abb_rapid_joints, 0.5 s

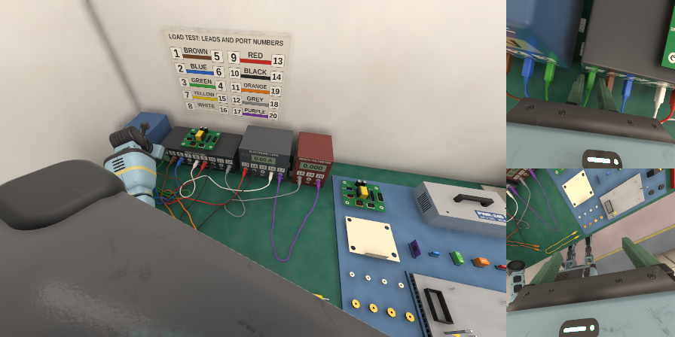R joints 130 43 -75 104 -61 115 -110, 377 -210 493, 0 0 -100, 0 -100 0, 110. L joints 37 18 46 80 10 -84 -34, 460 638 52, 47 15 -87, 27 -96 -2, 24. Torso joints 493. Base. Head 28 47. Camera 117 37 616, 60 31 -73, 46 -89 0
T_ROB_R: MoveAbsJ [129.6,42.7,-75.4,103.6,-61.4,115.3,-110.2], vmax, fine, tool0;
T_ROB_R: g_MoveTo 110.0;
T_ROB_L: MoveAbsJ [37.4,18.5,46.3,79.6,10.4,-83.8,-33.5], vmax, fine, tool0;
T_ROB_L: g_MoveTo 23.8;
Set_torso [492.9];
Set_base [0.0,0.0,0.0];
Set_head [27.5,47.1];

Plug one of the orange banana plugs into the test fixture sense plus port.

T_ROB_R: MoveAbsJ [129.6,42.7,-75.4,103.5,-61.4,115.3,-110.2], vmax, fine, tool0;
T_ROB_L: MoveAbsJ [30.5,18.6,46.6,95.2,23.4,-99.7,-46.0], vmax, fine, tool0;
